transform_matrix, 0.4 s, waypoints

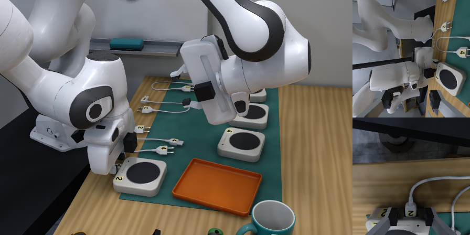R 284 209 29, 0 -1 -100, -14 99 -1, 40. L 430 293 215, -93 -13 -35, 35 5 -94, 58. Camera 734 -453 648, -33 78 -53, 93 38 -3
right matrix: -0.990 -0.141 0.001 0.284 -0.141 0.990 -0.007 0.209 0.000 -0.007 -1.000 0.029; gripper: 0.040
left matrix: -0.138 0.348 -0.927 0.430 0.990 0.048 -0.130 0.293 -0.001 -0.936 -0.351 0.215; gripper: 0.058

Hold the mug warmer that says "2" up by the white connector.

right matrix: -0.990 -0.141 0.004 0.284 -0.141 0.990 -0.003 0.209 -0.003 -0.003 -1.000 0.013
left matrix: -0.138 0.348 -0.927 0.431 0.990 0.048 -0.130 0.293 -0.001 -0.936 -0.352 0.215
